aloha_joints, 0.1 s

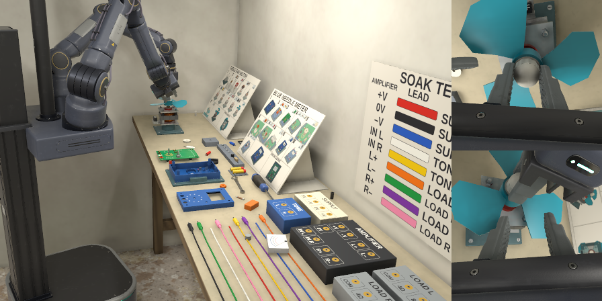R joints -45 49 -30 115 -45 -29 -8, 508 51 176, 54 54 -64, 84 -29 47, 40. L joints 11 53 38 85 -54 69 -165, 531 111 162, 0 0 -100, 52 86 0, 29. Torso joints 575. Base. Camera -445 -1731 646, 55 77 -34, 82 -57 3
[0.186, 0.928, 0.666, 1.476, -0.945, 1.201, -2.885, 0.26, -0.780, 0.864, -0.530, 2.007, -0.788, -0.509, -0.141, 0.37, 0.575, 0.000, 0.000, 0.000]

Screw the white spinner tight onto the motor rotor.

[0.189, 0.933, 0.665, 1.479, -0.950, 1.195, -2.900, 0.40, -0.780, 0.863, -0.530, 2.007, -0.788, -0.509, -0.140, 0.37, 0.575, 0.000, 0.000, 0.000]
